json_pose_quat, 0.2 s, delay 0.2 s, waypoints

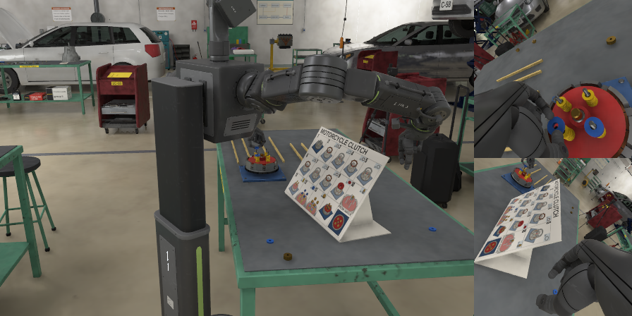R 305 -521 1138, 0 0 -100, 64 77 0, 15, tips 13 20 104, 13 58 105, 5 36 62, -8 34 55, -18 33 50. L 429 280 963, -9 -8 -99, -99 8 8, 9, tips 14 -24 91, 15 -53 91, 5 -38 53, -8 -35 48, -18 -35 43. Base. Camera -693 -1126 1504, 56 77 -31, 81 -59 0
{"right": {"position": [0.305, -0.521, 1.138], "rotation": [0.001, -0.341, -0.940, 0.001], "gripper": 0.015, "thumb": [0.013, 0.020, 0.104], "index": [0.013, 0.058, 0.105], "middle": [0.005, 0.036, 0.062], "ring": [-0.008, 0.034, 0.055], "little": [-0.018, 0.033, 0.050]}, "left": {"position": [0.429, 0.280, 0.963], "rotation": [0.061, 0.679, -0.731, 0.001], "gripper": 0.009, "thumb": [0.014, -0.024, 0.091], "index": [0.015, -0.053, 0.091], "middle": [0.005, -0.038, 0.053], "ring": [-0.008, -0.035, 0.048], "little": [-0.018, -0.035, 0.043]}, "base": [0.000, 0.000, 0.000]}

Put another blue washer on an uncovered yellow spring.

{"right": {"position": [0.304, -0.521, 1.138], "rotation": [0.002, -0.345, -0.939, 0.000]}, "left": {"position": [0.429, 0.284, 0.948], "rotation": [0.067, 0.679, -0.731, 0.003], "gripper": 0.000, "thumb": [0.014, -0.030, 0.088], "index": [0.016, -0.048, 0.088], "ring": [-0.008, -0.035, 0.047], "little": [-0.018, -0.034, 0.044]}}
